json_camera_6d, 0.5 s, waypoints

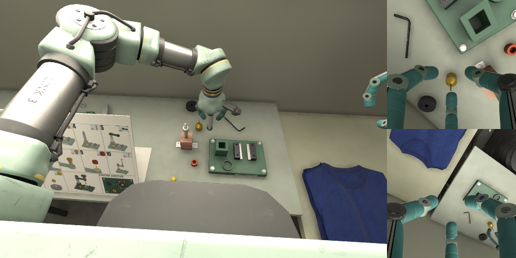R 407 -35 383, 0 56 83, -100 -4 3, 45, tips 0 -31 147, 26 15 146, -26 15 146. L 64 -32 669, 5 54 84, -13 83 -53, 44, tips 0 31 147, 26 -15 147, -26 -15 147. Base. Head 3 56. Camera 650, 0 -55 -83
{"right": {"position": [0.407, -0.035, 0.383], "rotation": [-0.052, 0.829, -0.556, -0.999, -0.043, 0.030], "gripper": 0.045, "thumb": [0.000, -0.031, 0.147], "index": [0.026, 0.015, 0.146], "middle": [-0.026, 0.015, 0.146]}, "left": {"position": [0.064, -0.032, 0.669], "rotation": [0.990, 0.085, -0.114, -0.134, 0.834, -0.535], "gripper": 0.044, "thumb": [0.000, 0.031, 0.147], "index": [0.026, -0.015, 0.147], "middle": [-0.026, -0.015, 0.147]}, "base": [0.000, 0.000, 0.000], "head": [0.053, 0.978]}

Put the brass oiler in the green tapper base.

{"right": {"position": [0.407, -0.034, 0.382], "rotation": [-0.053, 0.830, -0.555, -0.999, -0.043, 0.031], "gripper": 0.045, "thumb": [0.000, -0.031, 0.147], "index": [0.027, 0.016, 0.146], "middle": [-0.026, 0.016, 0.146]}, "left": {"position": [0.023, -0.051, 0.707], "rotation": [0.994, -0.091, 0.057, 0.107, 0.829, -0.548], "gripper": 0.046, "thumb": [0.000, 0.031, 0.147], "index": [0.026, -0.016, 0.147], "middle": [-0.026, -0.015, 0.147]}, "base": [0.000, 0.000, 0.000], "head": [0.053, 0.978]}
